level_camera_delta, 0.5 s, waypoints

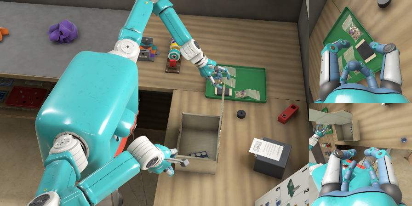R 21 1141 923, 28 81 51, -80 49 -34, 30, tips 0 -22 123, 22 0 123, 0 21 123, -22 0 123. L 272 1381 1568, 64 76 -8, -13 1 -99, 60, tips 0 37 123, 40 0 123, 0 -37 123, 17 0 79. Base. Camera 1454, -1 69 72, 100 1 0

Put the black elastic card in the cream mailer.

R500500500500500500499t500500500i501500500m500500500r499500500 L518548509500496499499t500500500i500500500m500500500r500500501 B500500500
